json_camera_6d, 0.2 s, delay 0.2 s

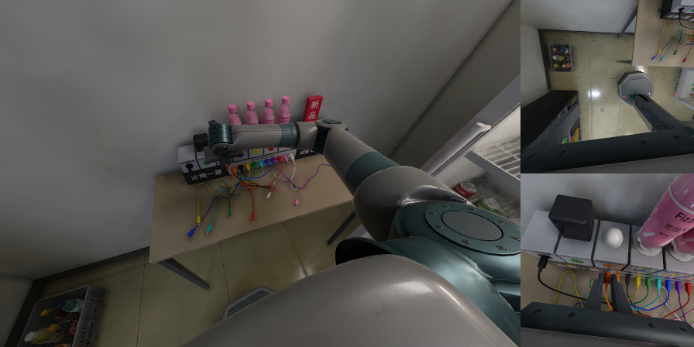R -154 -47 763, -15 23 96, 95 -24 20, 17. L -583 98 151, 8 71 70, 88 -38 28, 128. Base. Head -27 50. Camera 685, 0 -64 -76
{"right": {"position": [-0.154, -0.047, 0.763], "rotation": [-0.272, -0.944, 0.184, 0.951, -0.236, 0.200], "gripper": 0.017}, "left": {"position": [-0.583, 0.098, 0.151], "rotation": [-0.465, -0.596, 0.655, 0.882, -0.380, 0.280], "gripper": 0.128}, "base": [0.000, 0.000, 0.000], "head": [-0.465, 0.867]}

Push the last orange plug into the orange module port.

{"right": {"position": [-0.158, -0.058, 0.771], "rotation": [-0.272, -0.946, 0.175, 0.951, -0.236, 0.199], "gripper": 0.000}, "left": {"position": [-0.583, 0.098, 0.151], "rotation": [-0.465, -0.596, 0.655, 0.882, -0.380, 0.280], "gripper": 0.128}, "base": [0.000, 0.000, 0.000], "head": [-0.464, 0.867]}
